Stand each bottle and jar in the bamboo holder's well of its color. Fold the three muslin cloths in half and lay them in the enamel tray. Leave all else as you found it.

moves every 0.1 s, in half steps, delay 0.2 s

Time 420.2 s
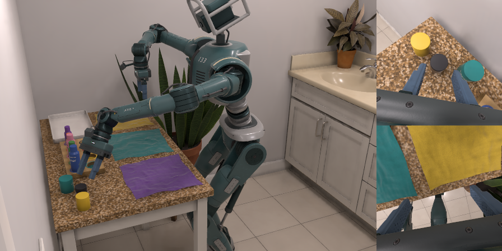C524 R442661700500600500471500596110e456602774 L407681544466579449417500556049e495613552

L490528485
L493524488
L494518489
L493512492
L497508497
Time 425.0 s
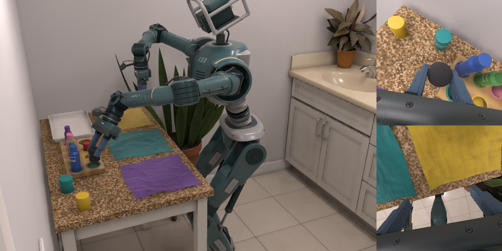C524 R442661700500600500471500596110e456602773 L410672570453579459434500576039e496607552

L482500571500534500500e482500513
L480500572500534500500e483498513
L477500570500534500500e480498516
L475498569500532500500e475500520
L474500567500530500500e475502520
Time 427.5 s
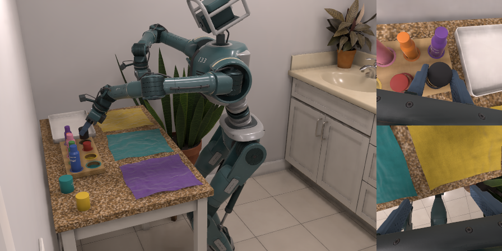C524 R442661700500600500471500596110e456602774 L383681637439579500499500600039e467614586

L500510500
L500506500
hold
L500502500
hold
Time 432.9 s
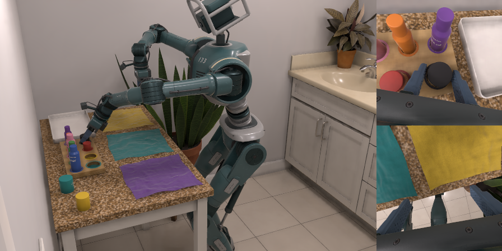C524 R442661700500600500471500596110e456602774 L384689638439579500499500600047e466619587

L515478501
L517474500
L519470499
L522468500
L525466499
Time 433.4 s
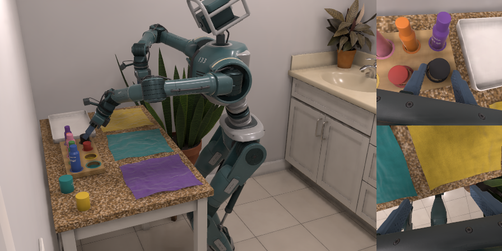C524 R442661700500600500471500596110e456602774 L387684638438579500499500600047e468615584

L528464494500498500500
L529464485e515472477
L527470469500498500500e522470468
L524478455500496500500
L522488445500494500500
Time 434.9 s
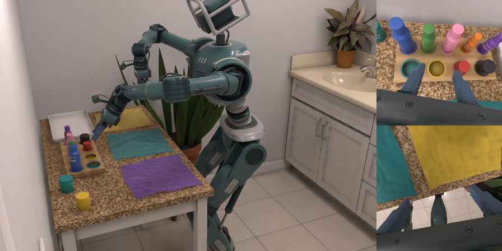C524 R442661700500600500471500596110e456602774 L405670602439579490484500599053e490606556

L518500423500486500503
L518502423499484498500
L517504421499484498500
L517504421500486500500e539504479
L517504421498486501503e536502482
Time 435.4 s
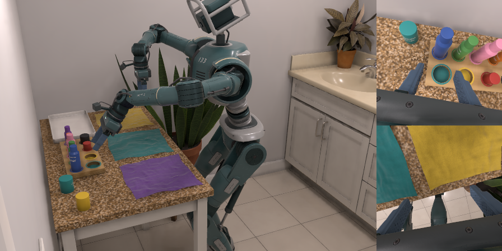C524 R442661700500600500471500596110e456602774 L409670582441579482471500596056e501607549

L515502422498486501500e533502485
L514504424500486500500
L515504426500488500500
L515506426500490500500
L514508429500490500500
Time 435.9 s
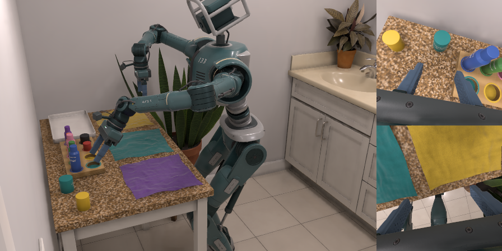C524 R442661700500600500471500596110e456602774 L413671561444579474459500591059e510609544

L510508430500490500503
L510510434500492500500
L508510437500494500500e511502496
L505514438500494500500
L500518444498494501500
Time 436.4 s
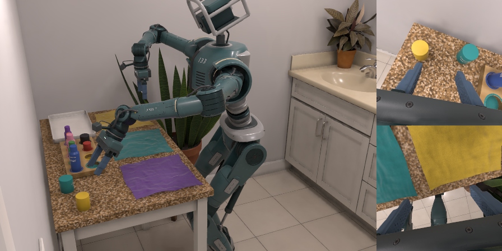C524 R442661700500600500471500596110e456602774 L416673542446579470451500587062e517612541

L494528455
L485534467500498500500
L481536477
L479536484
L480532486
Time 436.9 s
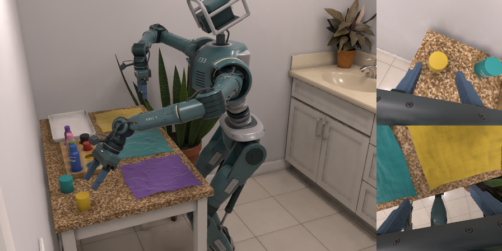C524 R442661700500600500471500596110e456602774 L415679529448579467447500585062e516613541

L481530488
L484526491
L486524492
L491518493
L492514495
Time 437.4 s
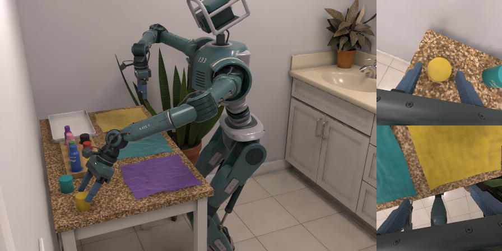C524 R442661700500600500471500596110e456602774 L410688525448579468447500585062e509617544

L494510496
L497506497
hold
L500500500
Re501500502 Le494492502
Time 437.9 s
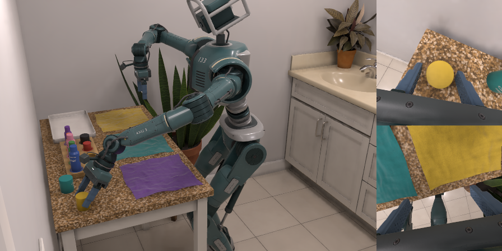C524 R442661700500600500471500596110e456602774 L408691524448579467447500585062e506619545

hold
hold
L500500500500498500497
hold
L500500500500500500497
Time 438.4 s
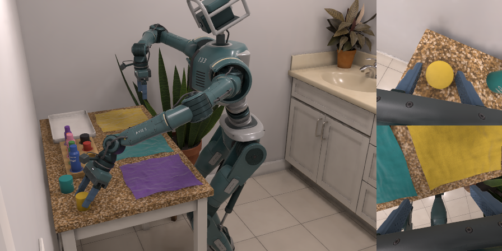C524 R442661700500600500471500596110e456602774 L408691524448579468447500585062e505617545

hold
L500500500500500500497
L500500500
L500500500500500500497
hold
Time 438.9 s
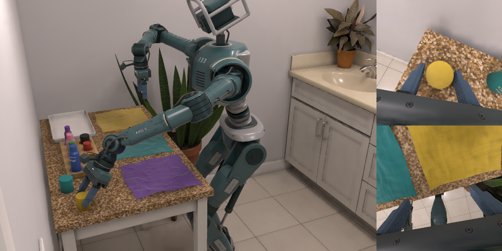C524 R442661700500600500471500596110e456602774 L408691524448579467447500585053e505617545

L500500500500500500497
hold
L500500500500500500497
hold
L500500500500500500497
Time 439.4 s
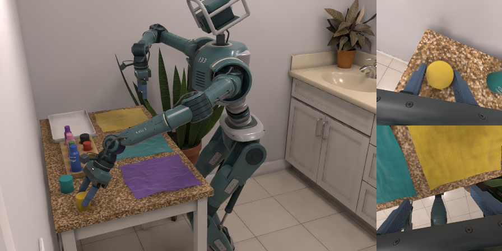C524 R442661700500600500471500596110e456602774 L408691524448579467447500585047e505618545

hold
L500500500500500500497
hold
L500500500500500500497
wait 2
L500496500
L500492500
L500484500
L500478500
L501470502
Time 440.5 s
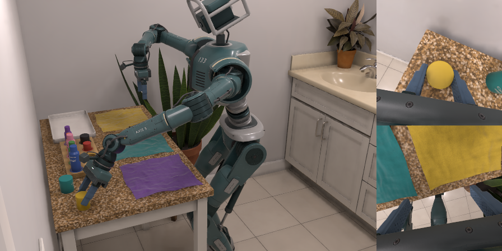C524 R442661700500600500471500596110e456602774 L408690524448579467447500585043e506617545

L501466504
L502462510
L503460518
L506466534
L509476548500502500500
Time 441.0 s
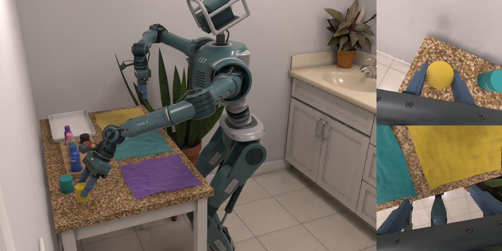C524 R442661700500600500471500596110e456602774 L408682525448579467447500585043e508615544

L510486556500504500500
L512492562500506500500e506492498
L512496566500508500500e504492499
L510496571500512500500e502494499
L509498574500514500500e498498501
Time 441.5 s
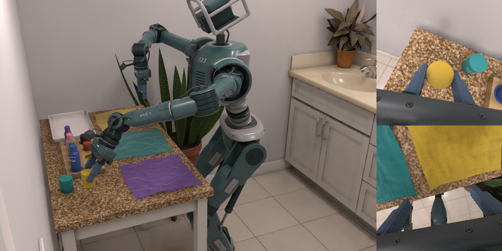C524 R442661700500600500471500596110e456602774 L411677539447579469450500586043e511612543

L507500576500516500500e498498501
L504500578500520500500e494498502
L501500581500520500500e486492508
L496500581500520500500
L491500578502518499500
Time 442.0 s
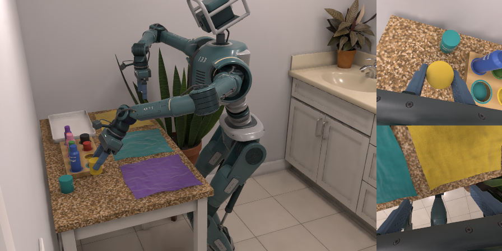C524 R442661700500600500471500596110e456601773 L413676559442578477463500593043e511611543

L486498576502518499500
L481500575500516500500
L479500574500514500500
L477502570500510500500
L473500564500506500500e453494528
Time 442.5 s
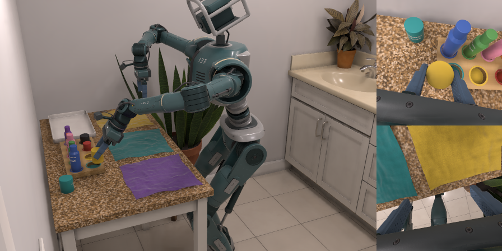C524 R442661700500600500471500596110e456602773 L410677580440579486478500598043e504610546

L469500561500504500500e449492534
L469500554e451496535
L470502550e457502533
L469502544e463502531
L472508538e466504530
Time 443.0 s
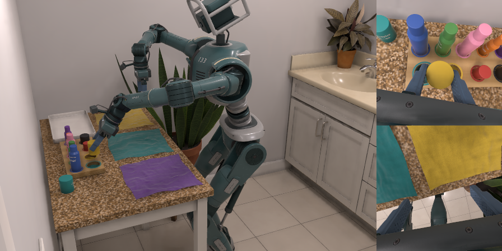C524 R442661700500600500471500596110e456602773 L403677596439579489482501598043e491609554

L478516527e471510526
L485524516e479514519
L492526507e487512511
L499524503
L500516500
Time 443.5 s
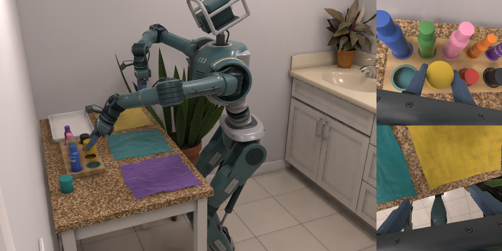C524 R442661700500600500471500596110e456602773 L397681603440579489482500598043e483611562

L500510500
L500504500
hold
hold
L500500500
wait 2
L501502502
hold
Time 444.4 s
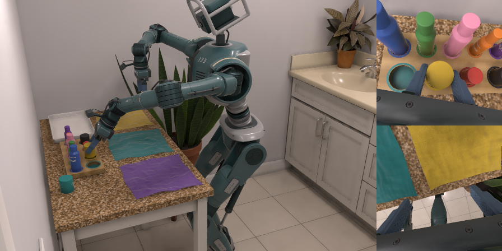C524 R442661700500600500471500596110e456602774 L397684603439579489482500598043e482613562

L501502502
L498502501
hold
L500504500
hold
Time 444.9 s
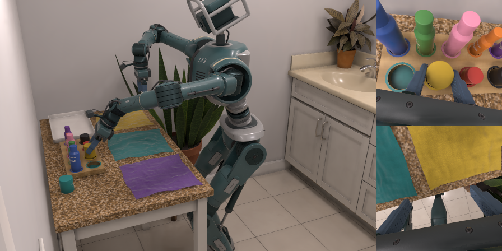C524 R442661700500600500471500596110e456602774 L397685604439579489482500598043e482613563

L500504500
L500504500
L500506500
L500506500
L500506500
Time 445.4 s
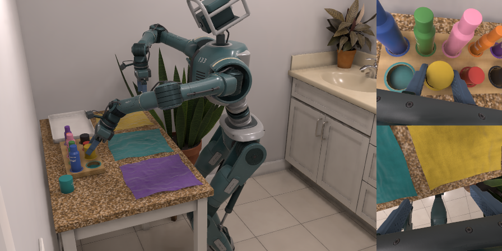C524 R442661700500600500471500596110e456602774 L397686604439579489482500598043e482614563

L500506500
L500508500
L500508500
L500506500
L500504500
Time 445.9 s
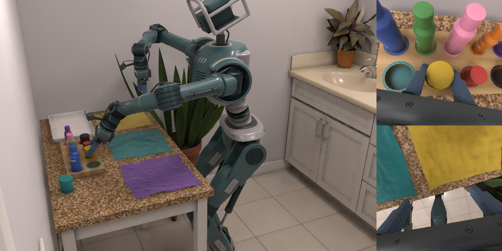C524 R442661700500600500471500596110e456602774 L397688604439579489482500598043e481615563

hold
L500502500
L500502500
L502504499
hold
L500500500
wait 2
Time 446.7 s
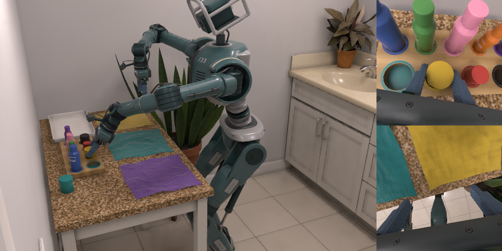C524 R442661700500600500471500596110e456602774 L397689604439579489482500598043e481616563

hold
hold
hold
L500500500500500500508
hold
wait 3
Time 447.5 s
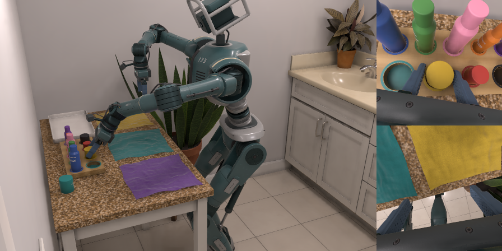C524 R442661700500600500471500596110e456602774 L397689604439579489482500598051e481616563

hold
L502498499
L504494500
L509486501
L513480501
L517474504
L521470505
L524466506
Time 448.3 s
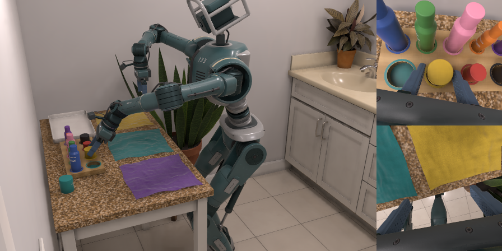C524 R442661700500600500471500596110e456602774 L398686604439579489482500598051e483614562

L527462503
L530456501
L529454493500500500503e525474482
L522462473e532476477
L511474449500500500504e539484473
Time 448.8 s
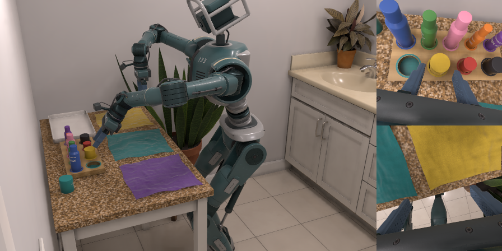C524 R442661700500600500471500596110e456602774 L405677605439579489482500598051e487610558

L501484434
L494492427500502500507
L491498426
L491502426500502500503
L489504425
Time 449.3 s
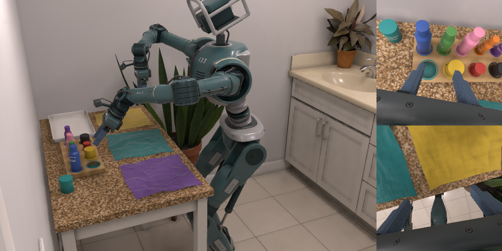C524 R442661700500600500471500596110e456602774 L407670592439578489483500599057e497607551

L488504423499500498503e523502487
L486506424e516498492
L485508427500502500500
L484512429
L480514430
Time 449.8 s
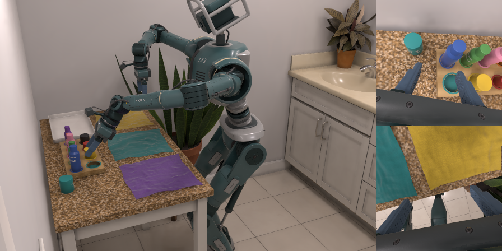C524 R442661700500600500471500596110e456602774 L404671572439579490484500599063e504608547

L477520438
L474526448500502500503
L471536464
L468542478
L469544490
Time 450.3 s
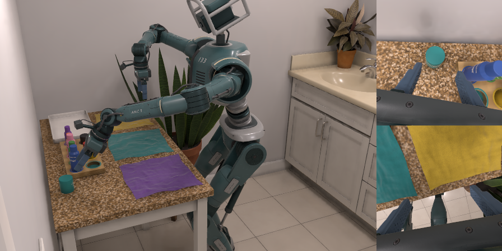C524 R442661700500600500471500596110e456602774 L398676555439579491486500599064e503612547

L472542493
L475536497
L478532498e474512516
L482526498
L486522497
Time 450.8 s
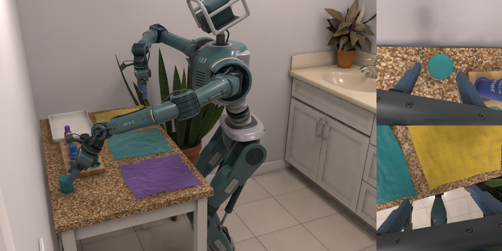C524 R442661700500600500471500596110e456602774 L390686551439579491486500599066e495618551

L490514497
L493508498
hold
hold
hold
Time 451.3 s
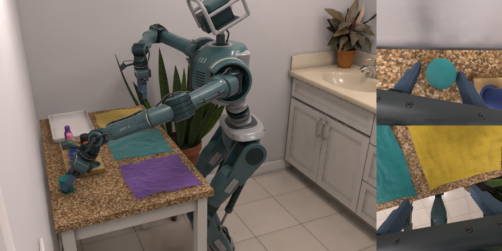C524 R442661700500600500471500596110e456602773 L387691551439579491486500599066e491621554

L500500500500500500497
hold
L500500500500500500497
hold
L500500500500500500497
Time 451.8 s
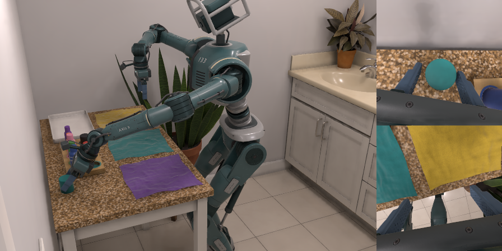C524 R442661700500600500471500596110e456602774 L387692551439579491486500599060e491621554

hold
L500500500500500500497
hold
L500500500500500500497
hold
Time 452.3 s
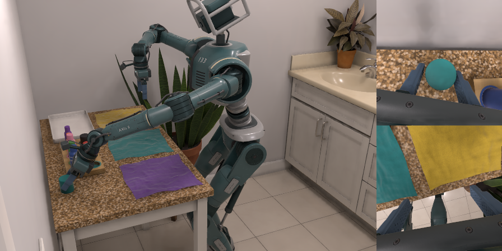C524 R442661700500600500471500596110e456602774 L387692551439579491486500599054e491621554

L500500500500500500497
hold
L502500499500500500497
hold
L500500500500500500497
